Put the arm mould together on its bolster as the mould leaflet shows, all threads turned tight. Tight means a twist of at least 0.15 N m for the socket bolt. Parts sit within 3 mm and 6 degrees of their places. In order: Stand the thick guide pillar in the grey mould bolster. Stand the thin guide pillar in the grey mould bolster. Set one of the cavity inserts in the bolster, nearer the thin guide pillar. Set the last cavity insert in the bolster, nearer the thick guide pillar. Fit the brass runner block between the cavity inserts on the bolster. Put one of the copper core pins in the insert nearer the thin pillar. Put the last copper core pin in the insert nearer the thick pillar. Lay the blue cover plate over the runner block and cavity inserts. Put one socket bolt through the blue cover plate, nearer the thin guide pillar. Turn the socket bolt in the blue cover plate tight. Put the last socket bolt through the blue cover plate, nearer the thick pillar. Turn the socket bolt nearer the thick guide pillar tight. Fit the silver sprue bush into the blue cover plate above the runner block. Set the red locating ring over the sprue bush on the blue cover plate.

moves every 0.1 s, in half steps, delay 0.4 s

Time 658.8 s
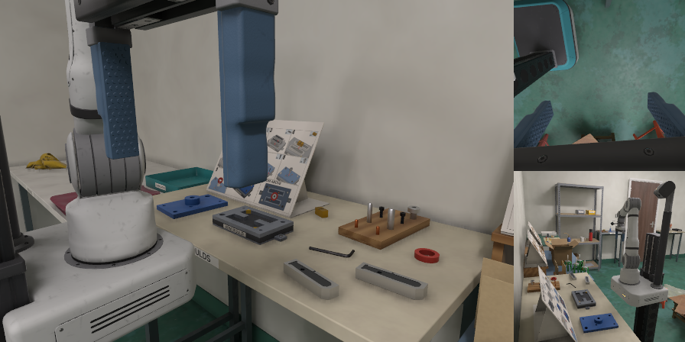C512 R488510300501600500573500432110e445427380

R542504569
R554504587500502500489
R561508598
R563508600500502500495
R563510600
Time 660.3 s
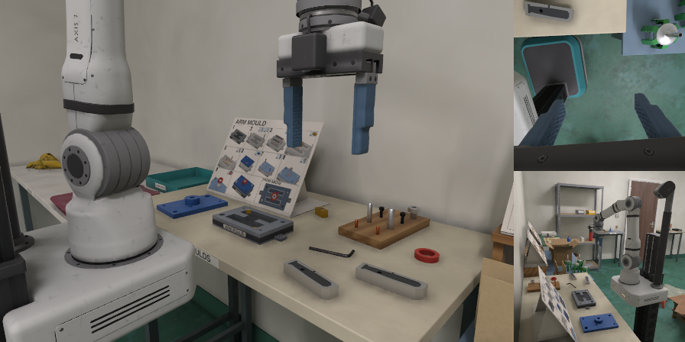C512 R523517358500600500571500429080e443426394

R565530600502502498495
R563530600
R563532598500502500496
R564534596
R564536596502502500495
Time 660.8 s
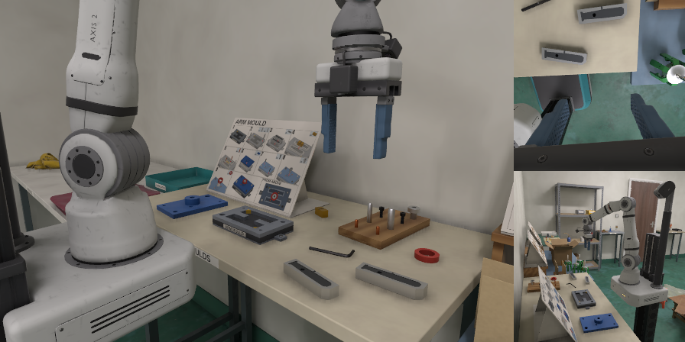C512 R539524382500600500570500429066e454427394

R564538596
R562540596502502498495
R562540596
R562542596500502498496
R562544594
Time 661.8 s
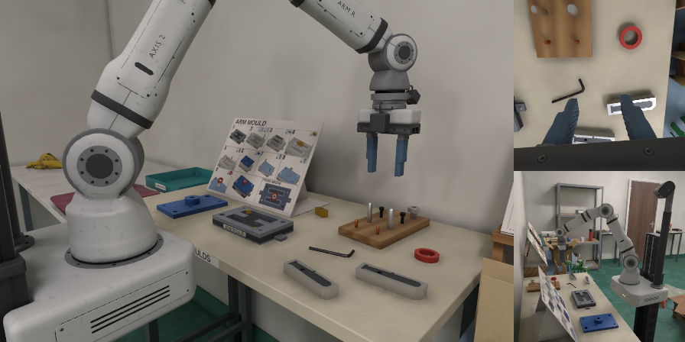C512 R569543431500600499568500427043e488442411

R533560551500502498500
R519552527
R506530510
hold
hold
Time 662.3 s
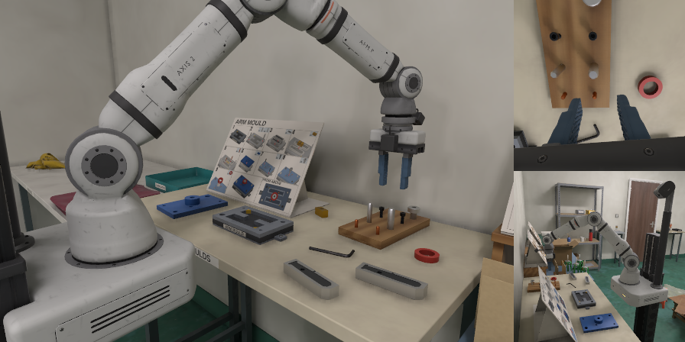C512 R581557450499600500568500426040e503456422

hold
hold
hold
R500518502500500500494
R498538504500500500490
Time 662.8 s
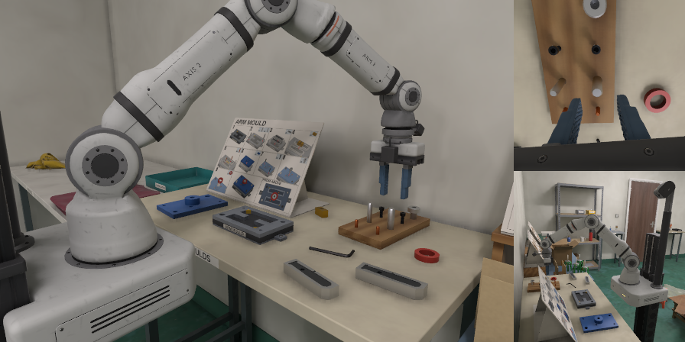C512 R582561452500600500567500426040e505458423

R498548504
R500542502500500500495
R498536500
R498534500
R500520500
R500508500
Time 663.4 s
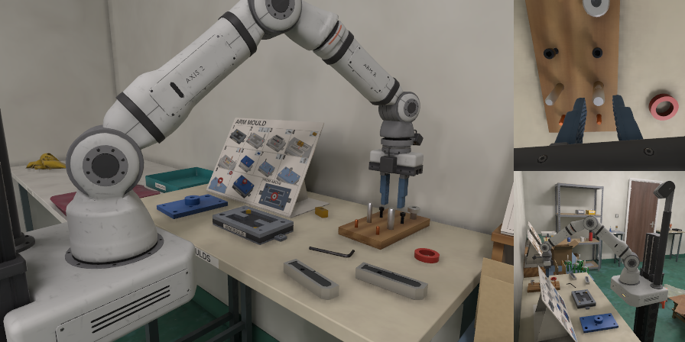C512 R582569452500600500567500426028e507461424

hold
R500500500502500500482
hold
hold
hold
hold
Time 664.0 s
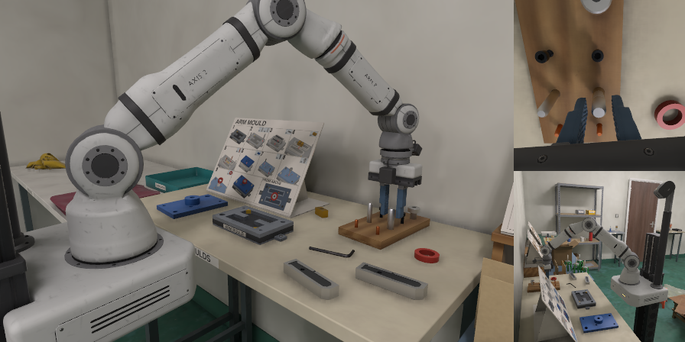C512 R581573452500600500567500426028e509463425

hold
hold
R500498500500500500490
hold
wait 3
R498478500
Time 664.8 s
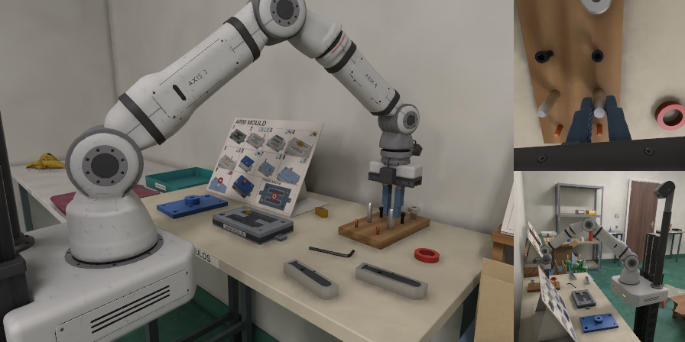C512 R582573452500600500567500426015e509463425

R498454500
R494424502
R482408504
R452418511
R420442518
R397470525
R389486527
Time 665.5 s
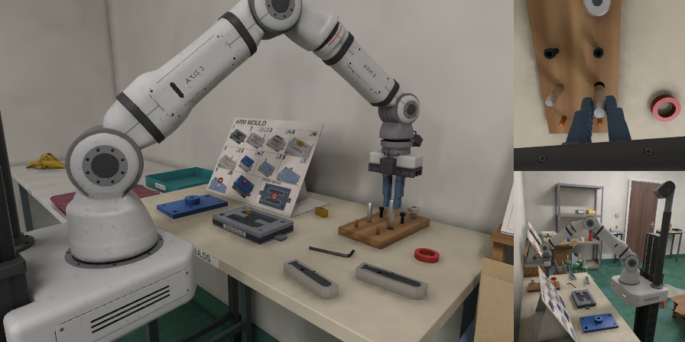C512 R581563453500600501567500426015e504457423

R387496527
R385498527
R385500527
R385500527
R387500527
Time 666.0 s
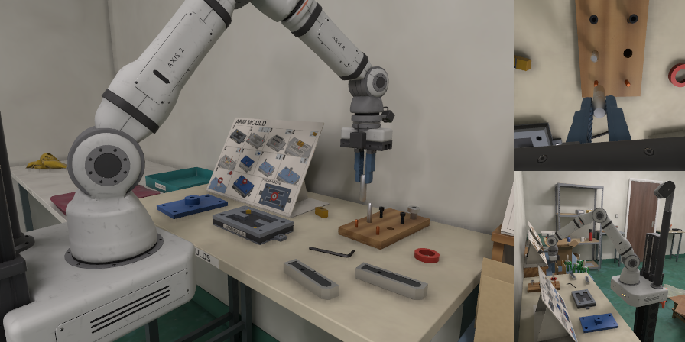C512 R562553457500600500567500426015e490445423

R387498529
R385498529
R385498527
R387498527
R387498527
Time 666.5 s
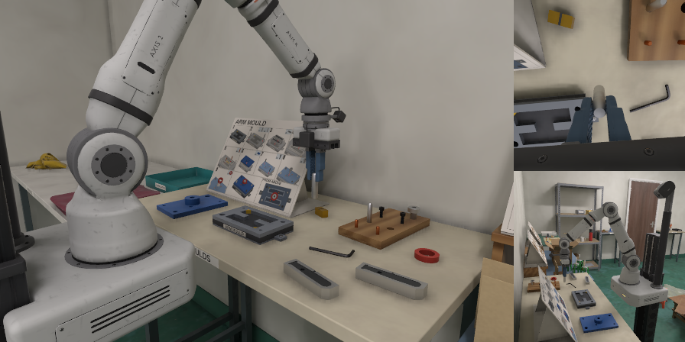C512 R530553465500600500567500426015e469435422

R387500529
R387502527
R391508527
R399516525
R421532520
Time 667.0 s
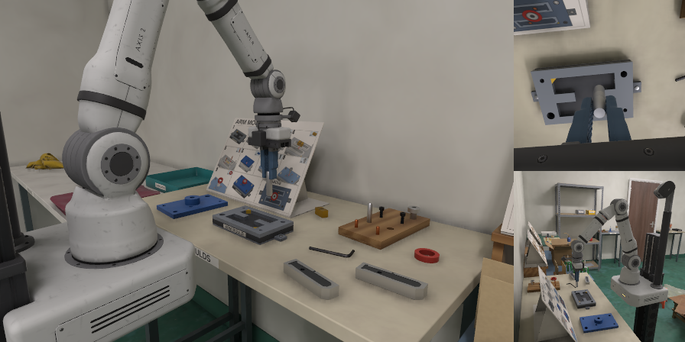C512 R502553471500600500567500426015e455430420

R448546515
R474552507
R490548504
R498530500
hold
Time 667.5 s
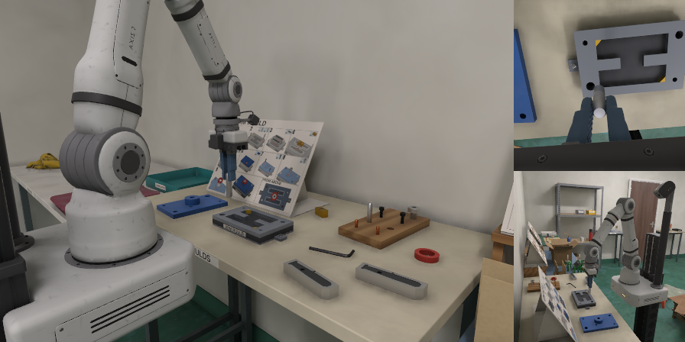C512 R478557477500600500567500426015e449430423

hold
hold
hold
hold
R500502500
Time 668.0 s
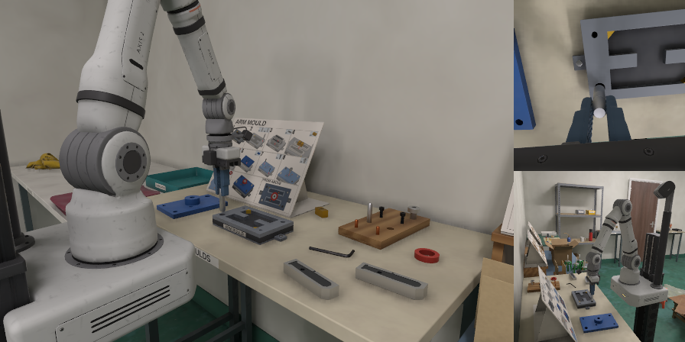C512 R475565478500600500567500426015e451431428

R498508498
R498510498
R498510498
R500510500
R500512500
R500510500
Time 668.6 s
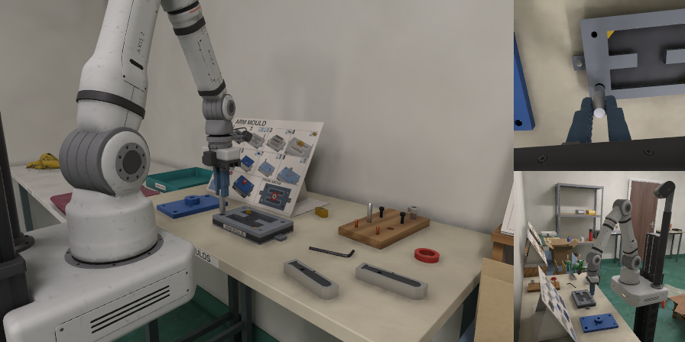C512 R475567477500600500567500426015e451432429

R500510500
R500510500
R500510500
R500510500
R500510500
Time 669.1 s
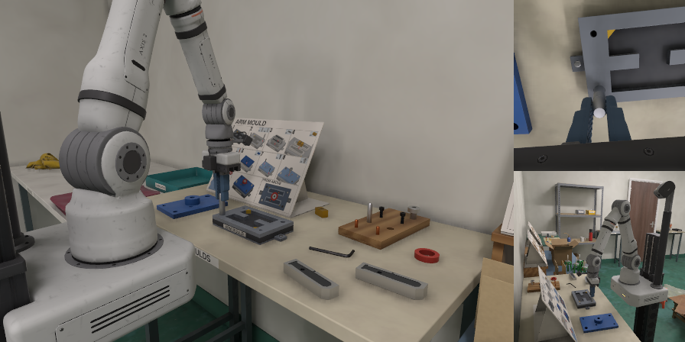C512 R475569477500600500567500426015e452433431

R500510500
R500508500
R500510500
R500510500
hold
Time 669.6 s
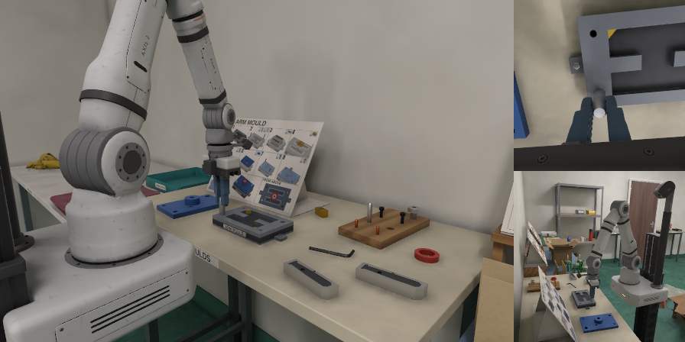C512 R475572477500600500567500426015e454434434

hold
R500502500500500500511
hold
hold
hold
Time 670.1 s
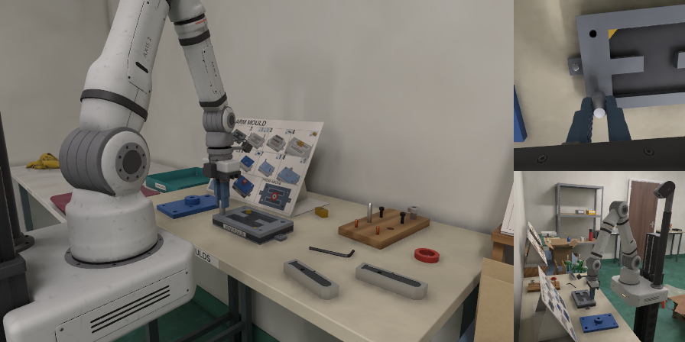C512 R475574477500600500567500426015e454435435

R500496500
R500478500
R504460500
R524452497
R550460491500500500503
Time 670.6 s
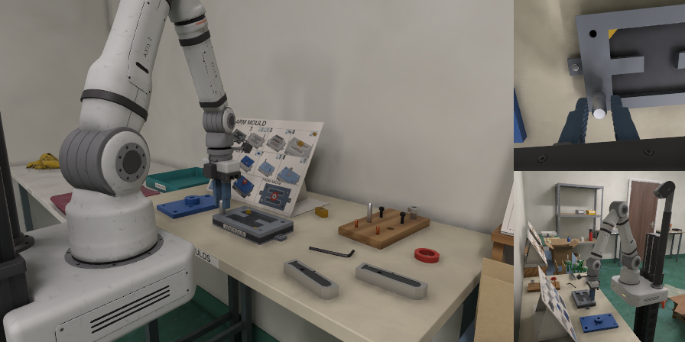C512 R475574477500600500567500426026e454435435

R584474488500504500500
R606488485500506500500
R620496483498506500500
R622500483498506500500
R622500483500506498500
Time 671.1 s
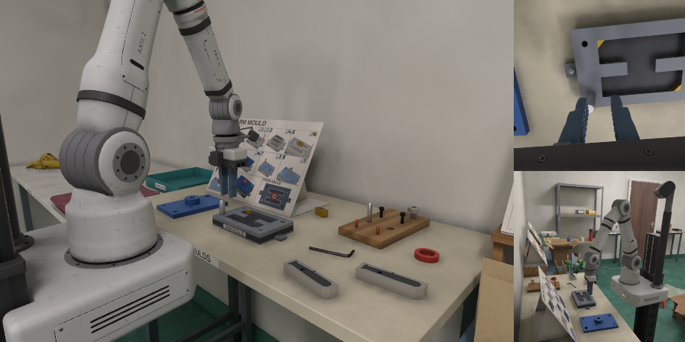C512 R482565477500600500567500426026e453432428

R620500483500506498503
R621500481500506498500
R622500483498508500500
R622500483500508500500
R622500483500506498500
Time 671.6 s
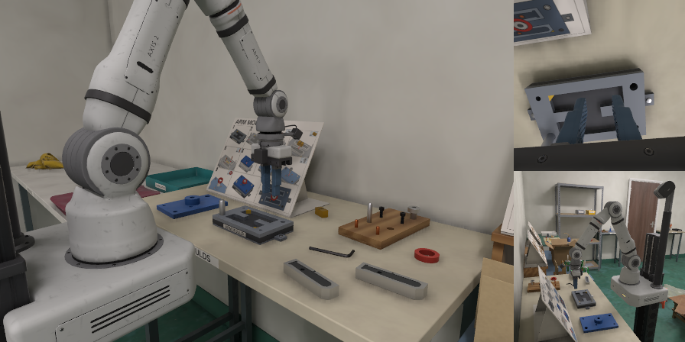C512 R514564472500600500562501422032e469436429

R620500483500506498500
R620500483498506498504
R620500483500506498500
R616500483500506498500
R594500486500506498500
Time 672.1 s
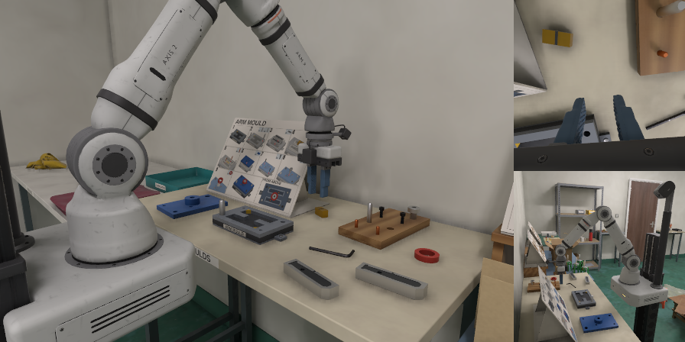C512 R545564468499600500558501418032e486445429

R568500490500504500500
R534500495
R512498498
hold
hold
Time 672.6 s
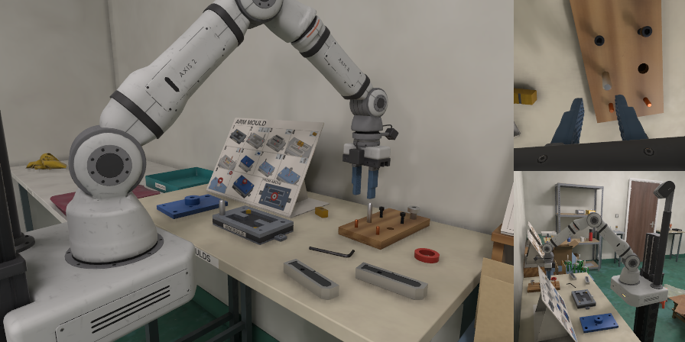C512 R570564464499600500554500416036e500456429

hold
R500512500500500498492
R500524500500500498490
R498532500
R498532500500500500494
R498530500
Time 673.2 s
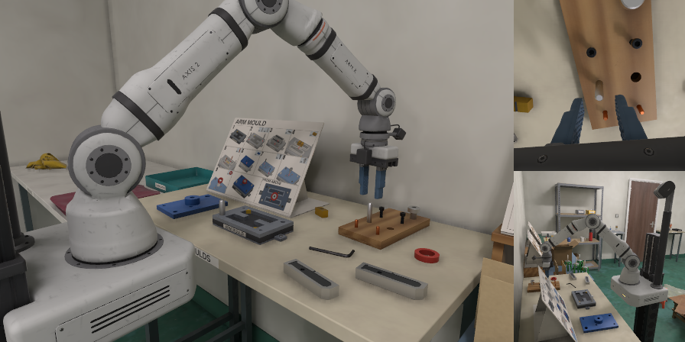C512 R572564464500600500554500416036e501457429

R500526500
R500516500
hold
hold
R500498500500500500483
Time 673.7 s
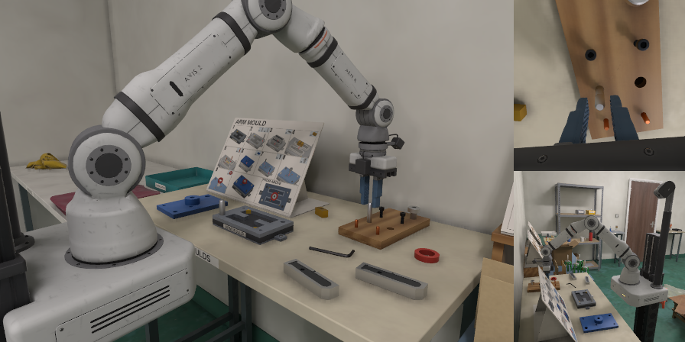C512 R572572464500600500554500416025e503460430

hold
hold
hold
hold
hold
hold
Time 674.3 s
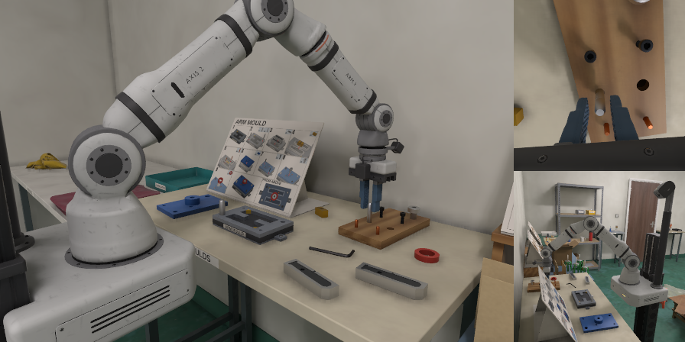C512 R572573464500600500554500416019e504460431

hold
R500482498500500500490
R498460498
R484436500
R462430499
R430444496
R406466496
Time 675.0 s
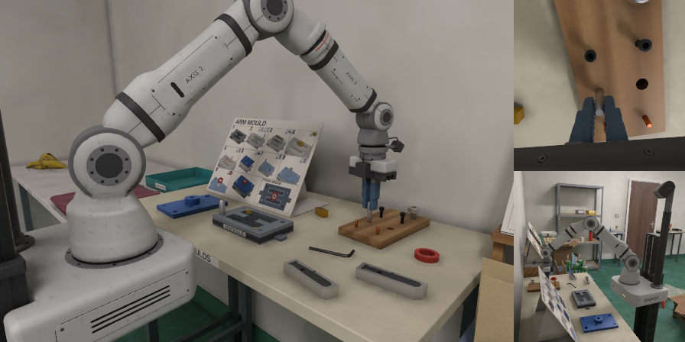C512 R572570464500600500554500416011e502459430

R392484495
R390494495
R388500493
R388500493
R390502495
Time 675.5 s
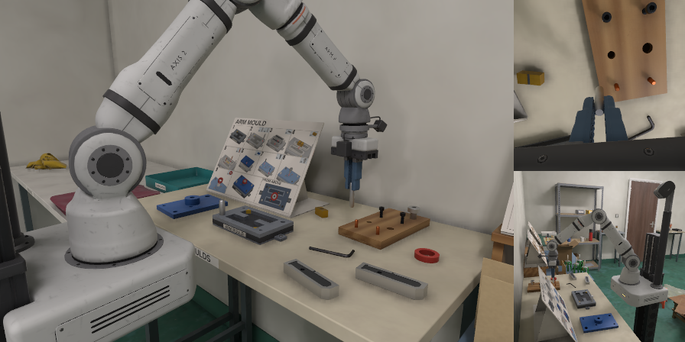C512 R554558463501600500554500416011e488445426

R394504495500500502500
R408514496
R426524496
R452534499
R476538499500500500500
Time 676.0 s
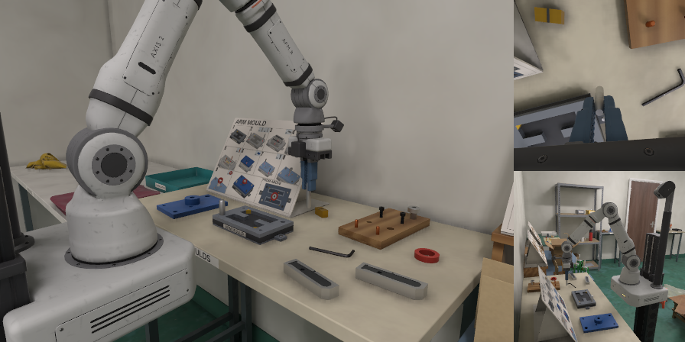C512 R527559462501600500554500416011e472436423

R492526500
hold
hold
hold
R500500500
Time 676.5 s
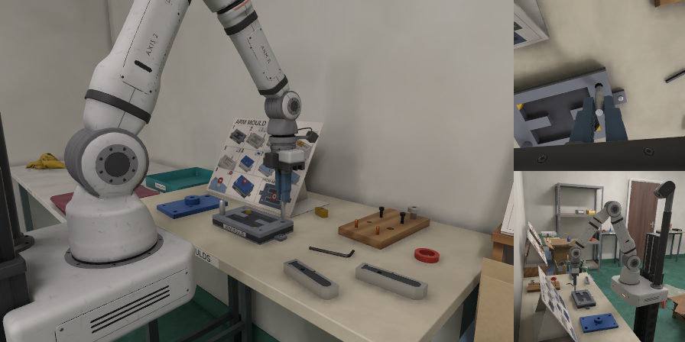C512 R516566462500600500554500416011e469435424

R500502500
R500506500
R502508502
R502510500
R500510500
R500510500
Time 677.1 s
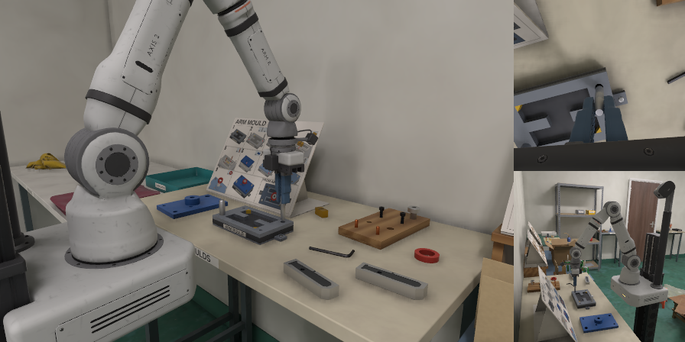C512 R516566461500600500554500416011e469435424

R500510500
R500510500
R500510500
R500512500
R500512500
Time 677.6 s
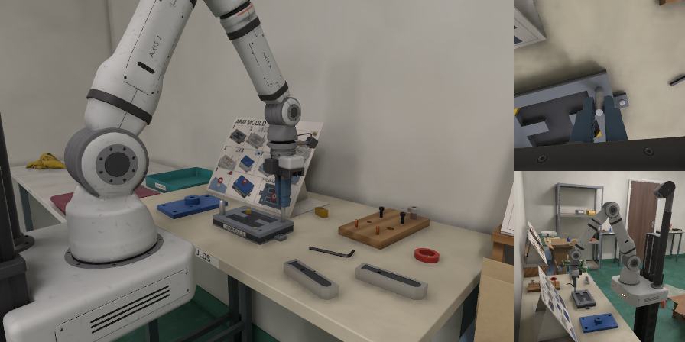C512 R516569462500600500554500416011e471437426

R500510500
R500508500
R500510500
R500508500
hold
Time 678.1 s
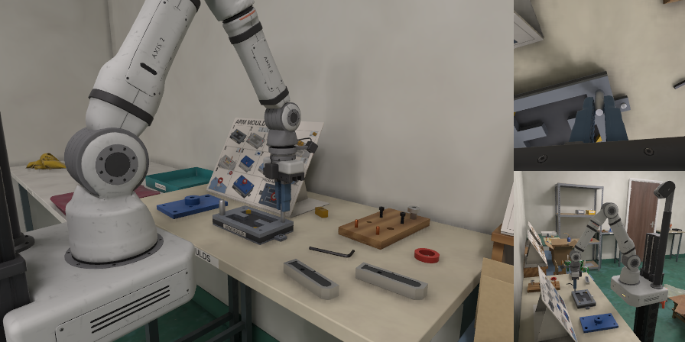C512 R516572462500600500554500416011e473438427

hold
R500502500500500500511
hold
hold
hold
hold
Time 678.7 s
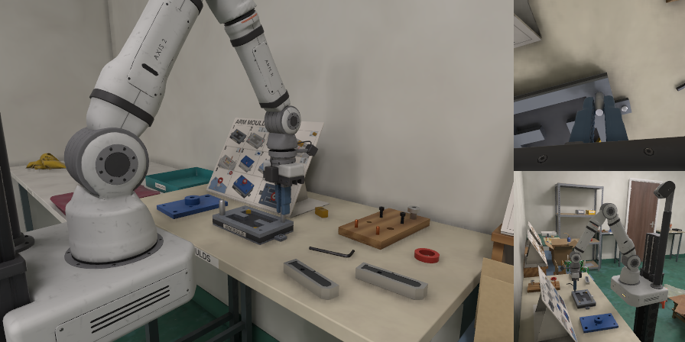C512 R516574462501600500554500416011e474438428

hold
R500490500
R500472500
R506460492
R515458476500502500500
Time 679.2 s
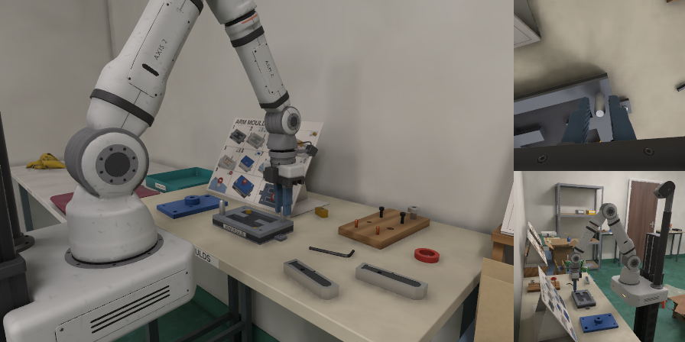C512 R516574462501600500554500416022e474438428

R529468455500516502506
R546480429500536502500
R558490412500552500511
R563496406500558500500
R563498406498560500505
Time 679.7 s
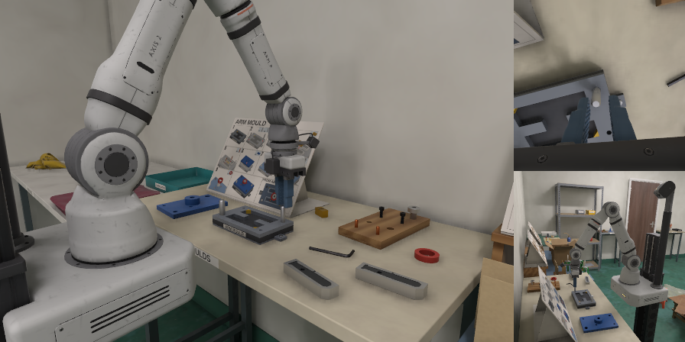C512 R518567459500600500553500415022e470435422

R563500406498560500500
R565500406498558498505
R563500404500558498500
R563500404500560500506
R563500406498560500500
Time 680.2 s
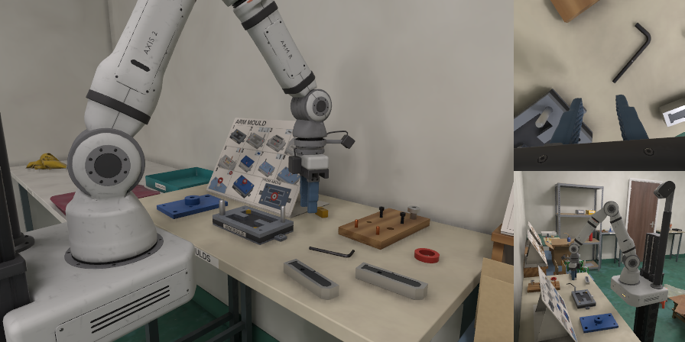C512 R532565437499600500510500400038e477436413

R565502406498558500505
R563506406498558498500
R558520414500550498500
R548538427498536500500
R533552451498522500500
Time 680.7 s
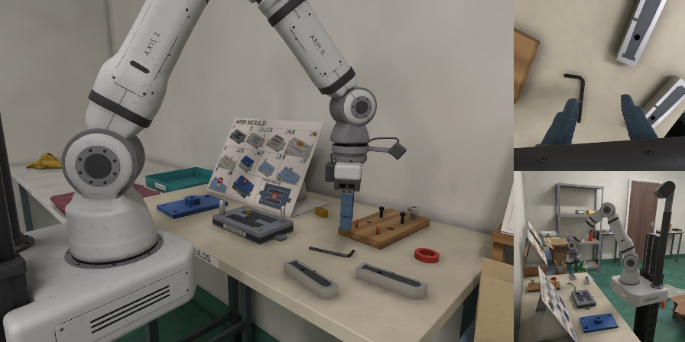C512 R548565413499600500459500409054e485439403

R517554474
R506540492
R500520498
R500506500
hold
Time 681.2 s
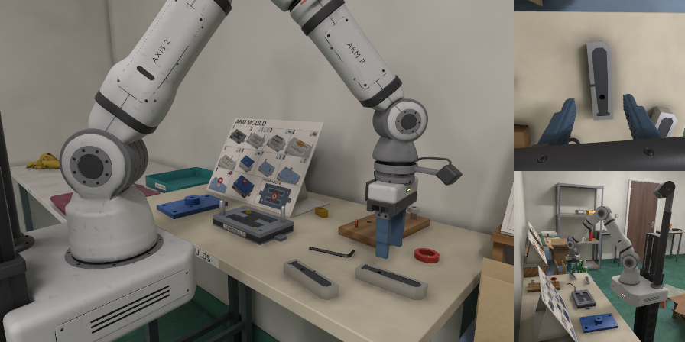C512 R560573395500600500431500427054e497447396

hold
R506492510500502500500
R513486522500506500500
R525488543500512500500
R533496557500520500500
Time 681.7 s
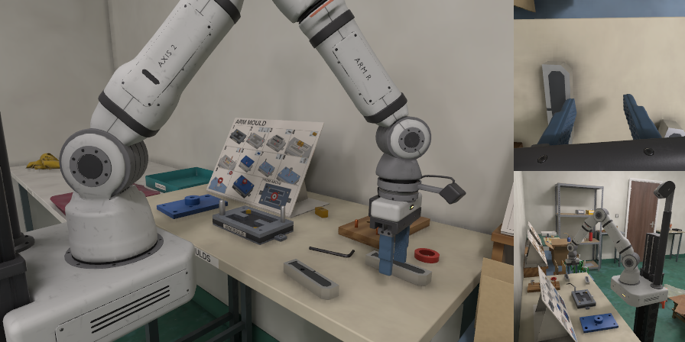C512 R560577395500600500432500427054e499448396

R531506551500518500500
R521512535
R510510516502504500500
R504504506
hold
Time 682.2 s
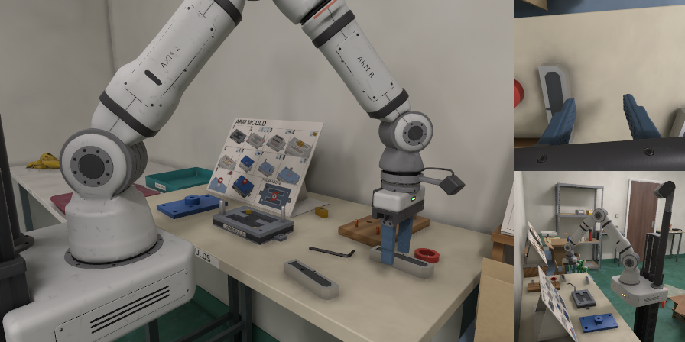C512 R566575404500600500424500434054e501450401

hold
hold
R508492512
R517486526500498500500
R523494535
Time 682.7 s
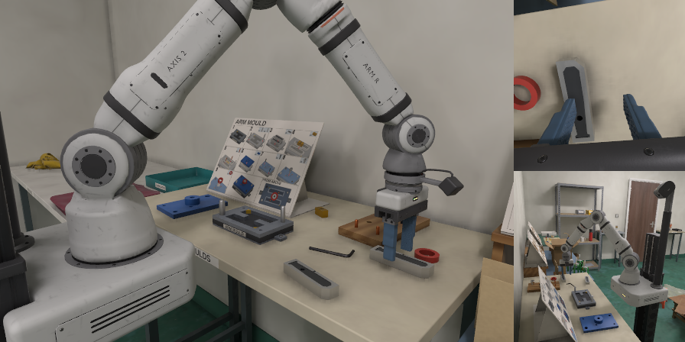C512 R568577407500600500423500437054e503451402

R521508533
R513512520
hold
hold
hold
